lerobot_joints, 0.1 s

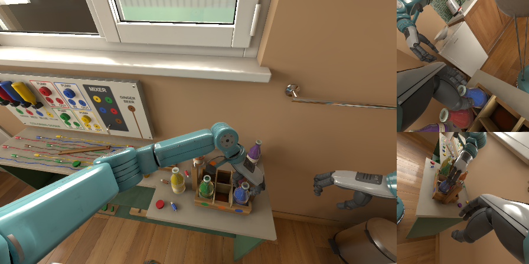R joints -15 74 13 122 90 -59 -28, 361 -340 202, 0 0 -100, 63 77 0, 39, tips 15 20 124, 21 74 125, 4 74 125. L joints 60 4 -70 80 77 -70 -43, 388 -111 147, 1 0 -100, 30 95 0, 36, tips 15 -22 124, 21 -72 126, 4 -72 126. Torso joints 379. Base. Camera 127 11 640, 72 10 -69, 14 -99 0
{"right_j1.pos": -15.3, "right_j2.pos": 73.7, "right_j3.pos": 13.3, "right_j4.pos": 122.0, "right_j5.pos": 89.7, "right_j6.pos": -58.9, "right_j7.pos": -27.9, "right_grip.pos": 41, "right_thumb_x.pos": 14.9, "right_thumb_y.pos": 20.1, "right_thumb_z.pos": 124.4, "right_index_x.pos": 21.5, "right_index_y.pos": 74.3, "right_index_z.pos": 125.4, "right_middle_x.pos": 4.3, "right_middle_y.pos": 73.8, "right_middle_z.pos": 125.2, "left_j1.pos": 60.3, "left_j2.pos": 3.5, "left_j3.pos": -70.0, "left_j4.pos": 80.0, "left_j5.pos": 76.8, "left_j6.pos": -70.2, "left_j7.pos": -42.5, "left_grip.pos": 37, "left_thumb_x.pos": 15.0, "left_thumb_y.pos": -21.6, "left_thumb_z.pos": 124.3, "left_index_x.pos": 21.2, "left_index_y.pos": -72.3, "left_index_z.pos": 125.7, "left_middle_x.pos": 4.1, "left_middle_y.pos": -72.3, "left_middle_z.pos": 125.5, "t1.pos": 378.9, "forward.pos": 0.0, "left.pos": 0.0, "turn_left.pos": 0.0}

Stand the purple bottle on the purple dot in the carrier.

{"right_j1.pos": -9.6, "right_j2.pos": 75.2, "right_j3.pos": 6.2, "right_j4.pos": 122.9, "right_j5.pos": 84.6, "right_j6.pos": -55.7, "right_j7.pos": -18.4, "right_grip.pos": 47, "right_thumb_x.pos": 15.0, "right_thumb_y.pos": 17.2, "right_thumb_z.pos": 124.4, "right_index_x.pos": 21.5, "right_index_y.pos": 76.3, "right_index_z.pos": 125.3, "right_middle_x.pos": 4.3, "right_middle_y.pos": 76.3, "right_middle_z.pos": 125.1, "left_j1.pos": 62.2, "left_j2.pos": 4.9, "left_j3.pos": -68.3, "left_j4.pos": 83.8, "left_j5.pos": 77.6, "left_j6.pos": -72.6, "left_j7.pos": -38.8, "left_grip.pos": 37, "left_thumb_x.pos": 15.1, "left_thumb_y.pos": -21.0, "left_thumb_z.pos": 124.3, "left_index_x.pos": 21.1, "left_index_y.pos": -72.2, "left_index_z.pos": 125.7, "left_middle_x.pos": 4.1, "left_middle_y.pos": -72.2, "left_middle_z.pos": 125.5, "t1.pos": 379.2, "forward.pos": 0.0, "left.pos": 0.2, "turn_left.pos": 0.0}
